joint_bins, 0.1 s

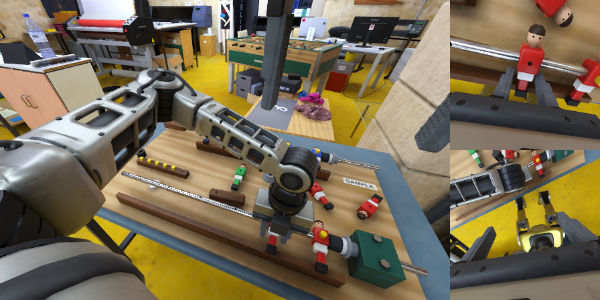R joints 139 8 -88 91 -41 97 -94, 277 37 417, 0 0 -100, 0 -100 0, 110. L joints 91 26 -106 114 87 -75 101, 339 53 66, -5 -1 -100, 21 -98 0, 38. Torso joints 399. Base. Head 33 39. Camera 112 46 483, 65 42 -63, 54 -84 0

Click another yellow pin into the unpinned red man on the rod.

128 128 128 128 128 128 128 255 131 128 131 130 132 125 129 87 128 128 128 128 128 128
